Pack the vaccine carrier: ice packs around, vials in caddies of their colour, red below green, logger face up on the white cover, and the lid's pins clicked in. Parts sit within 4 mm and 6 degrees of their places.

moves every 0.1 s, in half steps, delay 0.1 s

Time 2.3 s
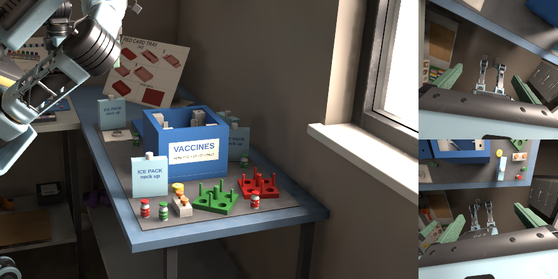C520 R434577601500600500552500414110e440552530 L385601657500600500552500415110e339563716

hold
R500502500 L500502500
Re501496498 Le499496502
Re501490496 Le499490502
Re502486494 L500502500e499486502
R502504501e503482492 Le499484504
Re503478492 Le497480503
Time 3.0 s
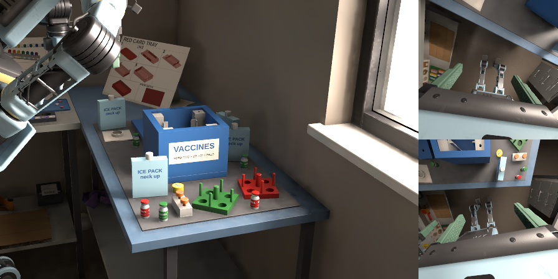C520 R434577601500600500552500414110e440550530 L385602656500600500552500415110e338561717

Re501476492 Le495476502
Re501474492 Le496476501
Re501472492 Le496474501
Re499470491 Le494472500
Re496468492 Le494470498
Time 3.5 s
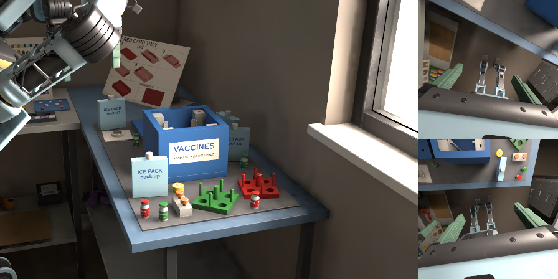C520 R434577601500600500552500415110e441543527 L385602656500600500552500415110e337554717

Re495468492 Le493472495
R500500500e494472494 L500500500e493474495
R500500500e495478496 L500500500e493480495
R500498500e495482496 L500498500e495482496
R500496500e497488497 L500496500e497488497
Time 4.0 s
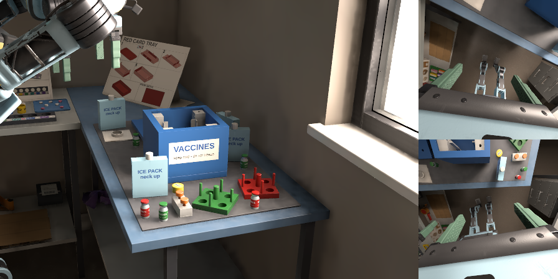C520 R434577601500600500552500415110e439535525 L385602656500600500552500415110e336547716

R500498500e498494499 L500498500e498494499
L500500500
hold
hold
hold
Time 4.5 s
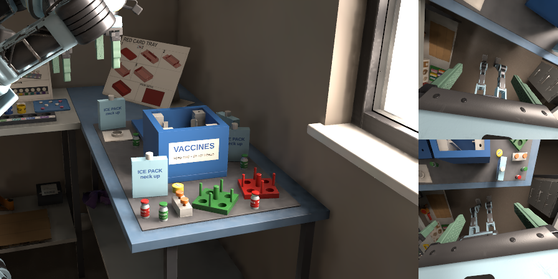C520 R434577601500600500552500415110e439534525 L385602657500600500552500415110e335545716

hold
B505499496
B516496488
B529492478
B540488469
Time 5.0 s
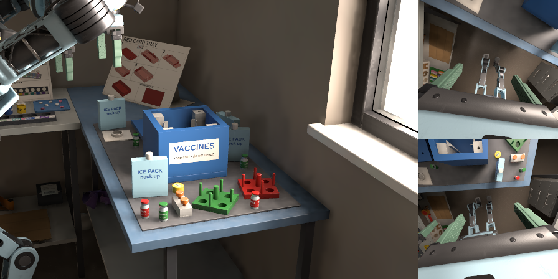C520 R437576599500600500550500413110e441534524 L390601656501600500550500413110e340545716

B549485461
B555483456
B558482455
B558482455
B555482456
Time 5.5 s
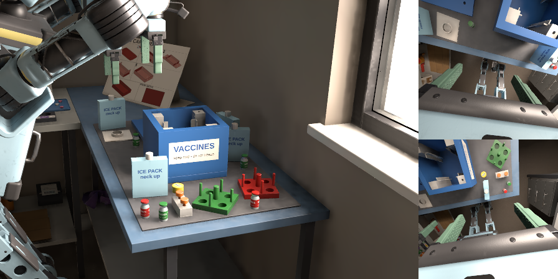C520 R469577588500600500536500407110e458534514 L431601652500600500536500407110e386545719

B549484461
B541488468
B530492476
B518495485
hold
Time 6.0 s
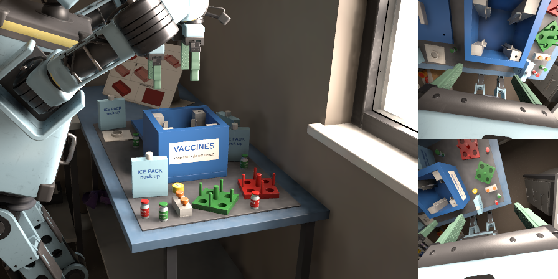C520 R492577576499600500524500403110e472534503 L462602644500600500524500403110e430545715

hold
hold
hold
hold
hold
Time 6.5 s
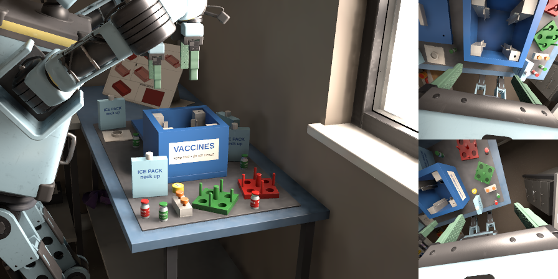C520 R491577576500600500523500403110e473534502 L462601643500600500524500403110e432545715

hold
hold
L486504522500510500496
L473508546500520500489
L461510567500528500500
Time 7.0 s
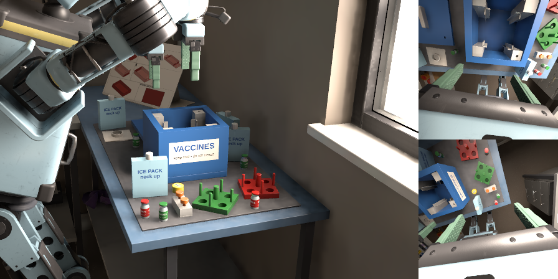C520 R492577575500600500523500403110e473534502 L460602647500600500518500402100e431546717

L452512580500534500492
L448514585500536500500
L448514585502536501493e405534557
L449514584502536501500
L449512584500536500493
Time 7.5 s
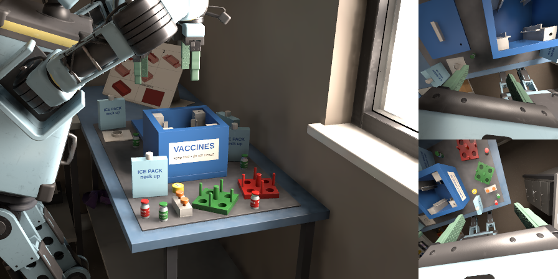C520 R492577576500600500523500403110e473534502 L447606669500600500486500401084e409555734

L450512586500536500500
L448514585502538501492
L449514584502538501500
L451514584502536501493
L451514584502536501500
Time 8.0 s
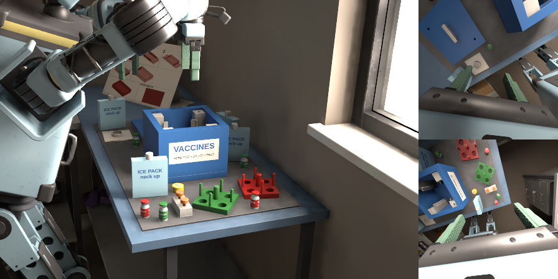C520 R492577576500600500523500403110e473534502 L433609692501600499453500412063e378569742

L450516586501538503493
L450518586502538501500
L451524584500536500493e408542471
L451532582500536500500e418542468
L452542580502536501495e426524463
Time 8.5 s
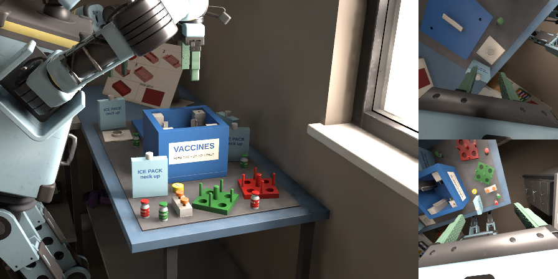C520 R492577575500600500523500403110e473534502 L419615716500600499426500433048e349581736

L457558572502532501500e434508464
L464572559502526501500e446510468
L479568539500518500500
L491556520501508498500
L495534507
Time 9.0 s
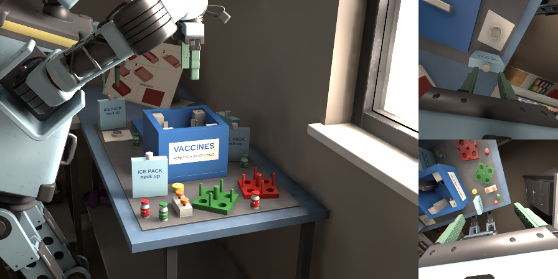C520 R492576575500600500523500403110e473534502 L410632732500600499412500452043e333585727

L500508500
L503500499502502501500
R500500500
L500500500500500500500
L502504501
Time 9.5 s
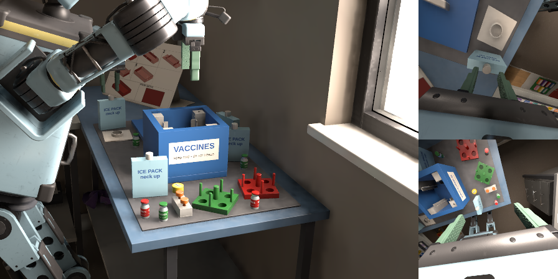C520 R492577575500600500523500403110e473534502 L409634732500600500412500453043e332585727

L503512503
L503520503
L503524503500502500500
L501526503
L501526503e500504500
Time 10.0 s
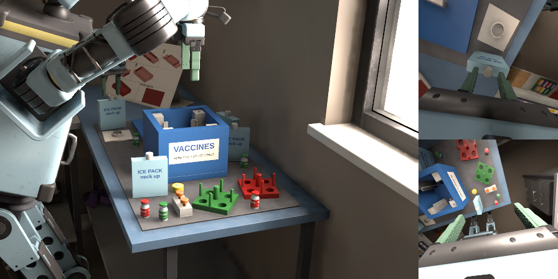C520 R492577575500600500523500403110e473534502 L410639733500600500411500454043e333584727

L500516500e498504499
Le498502499
hold
L500500500500500500467
hold
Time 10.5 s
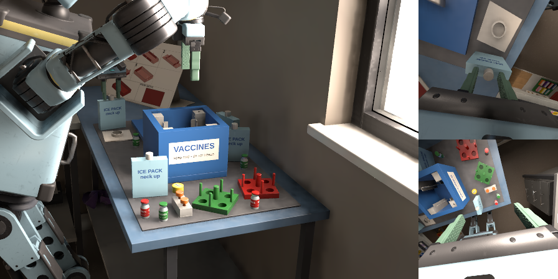C520 R492577575500600500523500403110e473534502 L410642733500600500411500454043e333585727

hold
hold
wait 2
L500496500
L501474498
L501446496500498500500
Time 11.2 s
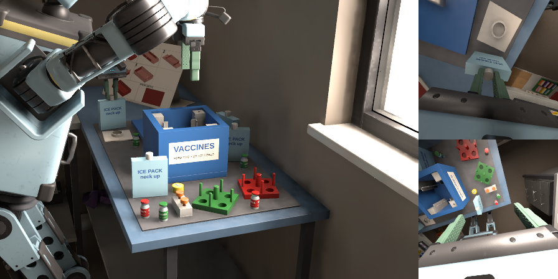C520 R492577576500600500523500403110e473534502 L410642733500600500411500454021e333585727

L506420489500494500500e512502507
L514402479500490500500
L522400468500486500500e536482524
L530408453500480500500e545472529
L538422441500474500500e562472533
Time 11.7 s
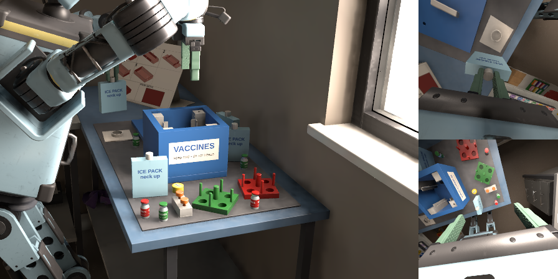C520 R492577576500600500523500403110e473534502 L413620728500600500415500448021e337583730

L544434431500470500500e574476535
L549448424501468498500
L551458418501466498500
L551468418500464500500
L553476417500462500500
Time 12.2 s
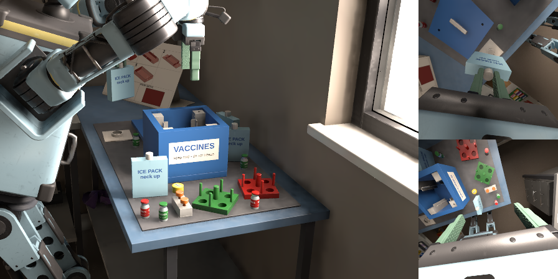C520 R492577576500600500523500403110e473534502 L425604709500600500433500426021e358575739

L554480415498464499500
L551480416498464499500e609456499
L551480416500462500500
L553480417501462498500
L553482417499464497500
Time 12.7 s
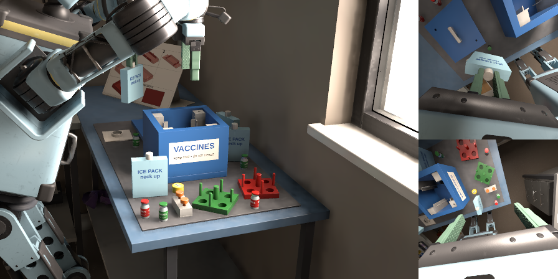C520 R492577576500600500523500403110e473534502 L439598686500600500463500407021e388564741

L553480419498464499500
L551480418500464500500e595452455
L551482416500464500500e589452449
L551484416501462498500e584460443
L551488416499462497500e577464439
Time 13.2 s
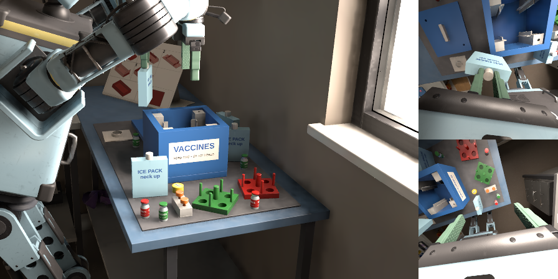C520 R492577576500600500523500403110e473534502 L453593663500600500496500400021e416553730

L551492418498464499500e570468436
L549500424500466500500e566478435
L539512438501472498500e551488448
L526524458500482500500e532500469
L513518481498490499500e516504485
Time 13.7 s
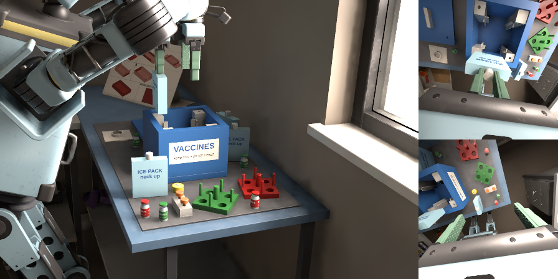C520 R492577575500600500523500403110e473534502 L466593642500600501529501404021e435545713

Le503502497
hold
hold
L499512497499502502500
L499526497
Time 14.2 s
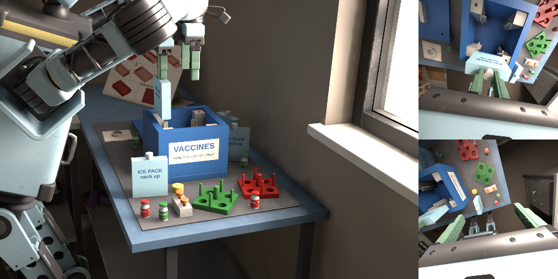C520 R492577576500600500523500403110e473534502 L468596640501600500533500406021e437546711

L498548499
L497568501
L500580500e511536504
L500582500e513536498
L498582499e513540498
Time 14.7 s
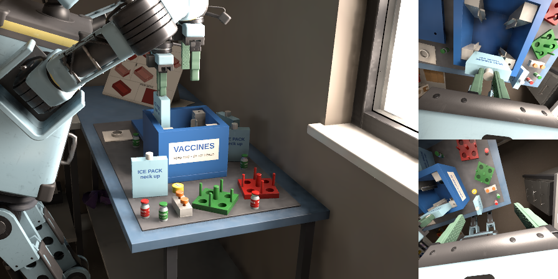C520 R492577576500600500523500403110e473534502 L467611639500600499532499405021e439554712

L498582499e511540500
L500574500e511538498
L500564500e510534497
L498546499e507524498
L500524500
